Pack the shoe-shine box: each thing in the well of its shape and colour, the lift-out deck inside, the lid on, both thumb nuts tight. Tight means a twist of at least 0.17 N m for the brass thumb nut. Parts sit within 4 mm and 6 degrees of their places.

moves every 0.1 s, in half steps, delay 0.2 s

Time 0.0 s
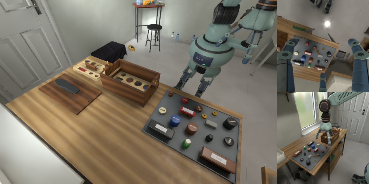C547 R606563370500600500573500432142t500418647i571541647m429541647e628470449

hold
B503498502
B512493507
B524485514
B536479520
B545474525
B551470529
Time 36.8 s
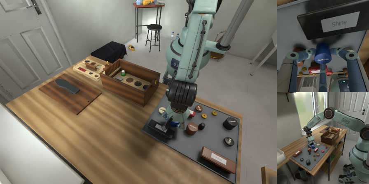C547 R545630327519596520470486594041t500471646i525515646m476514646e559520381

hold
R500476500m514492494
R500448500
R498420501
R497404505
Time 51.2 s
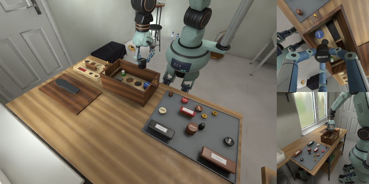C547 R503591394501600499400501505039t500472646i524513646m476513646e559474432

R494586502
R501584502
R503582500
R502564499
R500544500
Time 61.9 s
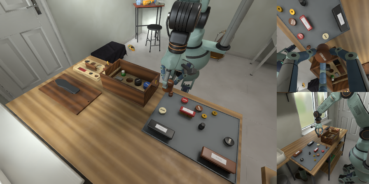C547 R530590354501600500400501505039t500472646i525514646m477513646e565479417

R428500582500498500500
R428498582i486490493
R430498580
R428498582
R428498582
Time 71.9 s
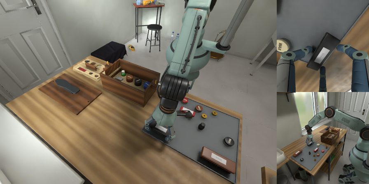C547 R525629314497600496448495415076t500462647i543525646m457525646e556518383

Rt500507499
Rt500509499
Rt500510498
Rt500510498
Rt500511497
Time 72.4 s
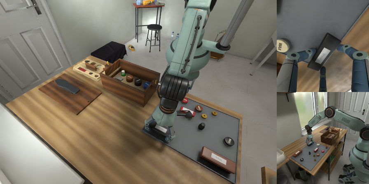C547 R525629314497600496448495415070t500471647i544526646m457526646e556518383

Rt500511496
R500496500
R500476500t500508495i499497500
R498452501
R497426505
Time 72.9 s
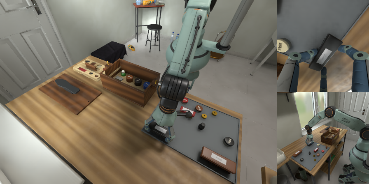C547 R525628314497600496448495415070t500475647i544529646m456529646e557517384

R493408514
R487406530
R478414551500502500500
R469434570498502501500
R462450581
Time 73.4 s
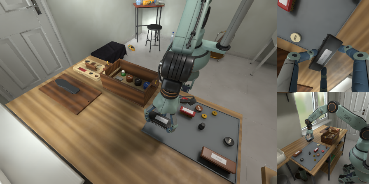C547 R523607319497600495448494415070t500475645i543530646m456529646e558502393

R459460589500500500500
R459466592500500500500
R458468595498500501500
R459470592
R457470594
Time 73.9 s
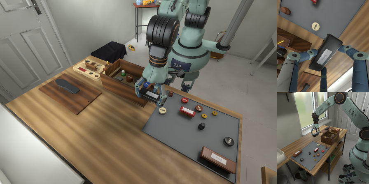C547 R513595342496600493447492415070t500475645i543530646m456529646e557486410

R459474592500500500500
R460488591498502501500
R462508584
R470540563
R482566540
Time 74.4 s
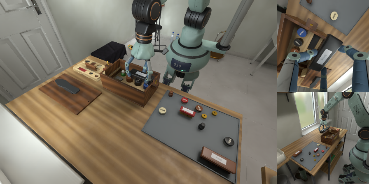C547 R502589367495599491447490416070t500475645i543530646m456529646e557478424

R492580518
R497584505
R498584501498500501500
R500580500
R501564502
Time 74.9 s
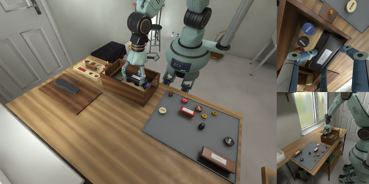C547 R498609375495600492447490416070t500475645i543530646m456529646e548486418

R501546502
R500522500
R500508500
hold
hold
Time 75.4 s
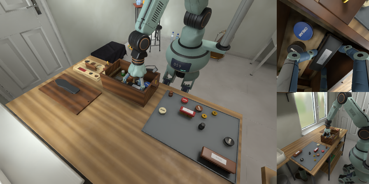C547 R498621375494599491447489416070t500475645i543530646m456529646e544491414

hold
R499502498
R499504498
R497508497498500501500
R497508497
R497508497498498501500
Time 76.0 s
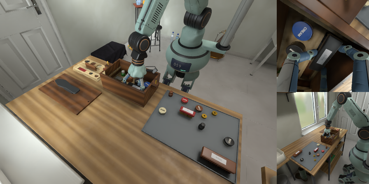C547 R498623375494599491447489416070t500475645i543530646m456529646e543492414

R497508497
R499508498500500503500
R499508498
R500510500
R500510500
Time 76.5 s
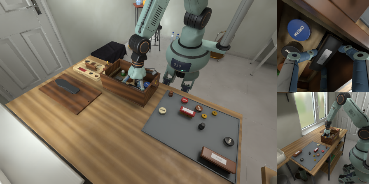C547 R497625374492599490447488416070t500475645i543530646m456529646e542493413

R500510500
R500510500
R500508500
R500508500
R500508500
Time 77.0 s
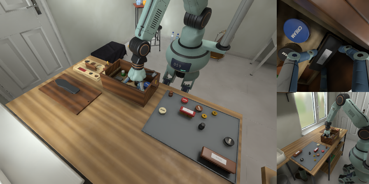C547 R497628374492599490447488416070t500475645i543530646m456529646e541495412

hold
hold
Rt500493500i508504500m494503500
Ri509505499m491505499
Rt500494499i509505499
Rt500494500i508506499m494504499
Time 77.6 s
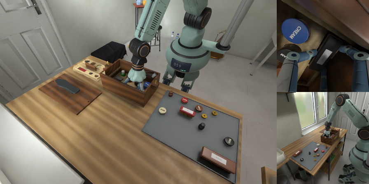C547 R497629374493599490447488416080t500471645i548532646m452531646e541495412

Rt500498500i507506499m497503500
Rt500500501i507506499m501502501
Ri506506498m505500501
Rm508498501
Rm509497500
Ri504506499m506497500
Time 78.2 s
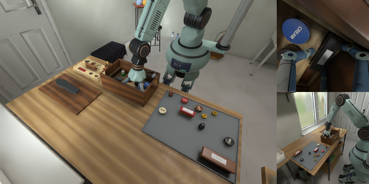C547 R497629375492599490447487416087t500468645i552534646m450533647e541495412

Rm499499500
Ri503506499m496500500
Rm494501500
R498498494m496501500
R498492491m498500500
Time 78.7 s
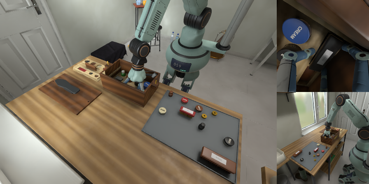C547 R497629374492599490448487416084t500468645i551535646m453531647e541495412

R498472491499502498500
R496446493i503506499m501501499
R496418495
R498400494500502500500m501503499
R502394487m500505499
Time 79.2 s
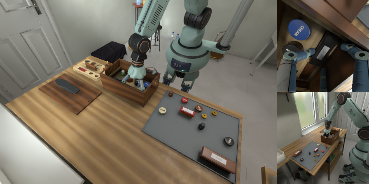C547 R497619374493599490448487416084t500468645i552532647m452530646e545490415

R513400478
R536438453i502505499m499500500
R560480432503500500500t500498501m498497501
R570508420t500497501m498496501
R572516415m499496501
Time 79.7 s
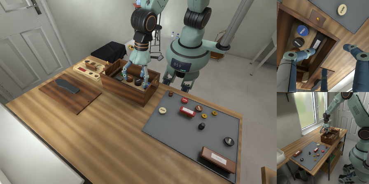C547 R505600365493599490447488416089t500468645i554539646m451533646e555482419

R572520418
R572520421500500500500
R572518421
R570518420500500500500t500499501
R572520418500500500500
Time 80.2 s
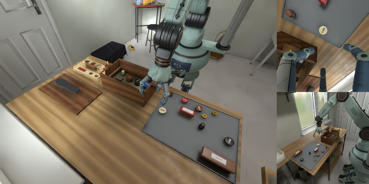C547 R524604342492599492447489416090t500465646i554539646m450529647e561487407

R570520420
R570518420500500500500
R572520418
R572520418500500500500
R570520420500500500500
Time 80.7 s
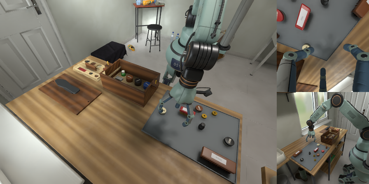C547 R543610320492599493447490416091t500464647i554539646m450529647e568497393

R573520420500500500500
R572520421
R572520418500500500500
R570520420
R567518422500500500500
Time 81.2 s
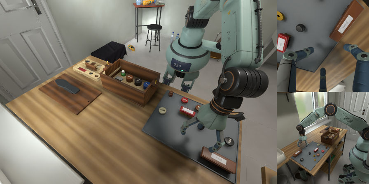C547 R563615298492600495447491416091t500464647i554539646m450529647e578514379

R563518426
R551514442
R532510461
R514504480
R505502493
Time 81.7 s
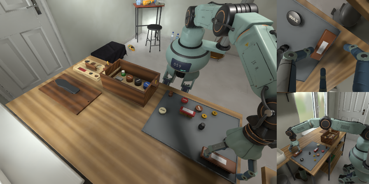C547 R577619281492600495447492416091t500464647i554539646m450529647e586539369

R502498499
hold
hold
hold
R501522502501500502500t500486500i489486501m506496500
R503544503
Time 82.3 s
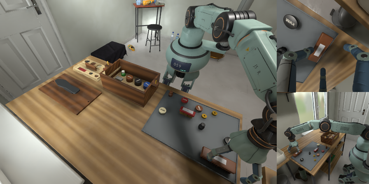C547 R578619281492600495447491416091t500464647i554539646m450529647e587540369

R501550502
R500542500
R500524500m501499500
R500508500
hold
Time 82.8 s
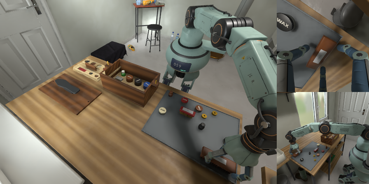C547 R578629281491599496447492416084t500451647i544525647m456526647e587546368

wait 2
Rt500510500
hold
Rt500510500
Rt500509500
Rt500509500
